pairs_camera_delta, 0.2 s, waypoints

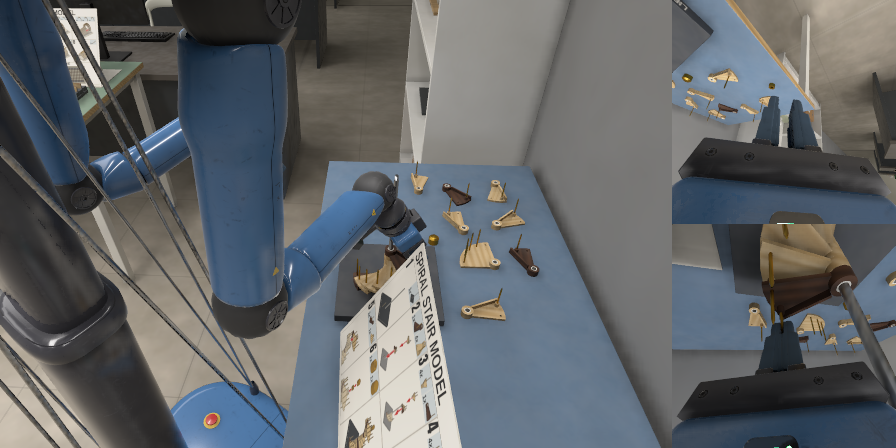R 175 67 962, 49 55 68, -34 -60 73, 3. L -148 -141 1135, 40 42 81, -69 -45 57, 16. Base. Camera 1544, -2 -77 -64

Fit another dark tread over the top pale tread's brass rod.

R: position x=+0 y=+1 z=+0 rotation rx=-0.2 ry=+0.2 rz=-0.3 grip=+13 | L: position x=+0 y=+0 z=+0 | base forward=+0 left=+0 turn_left=+0.0
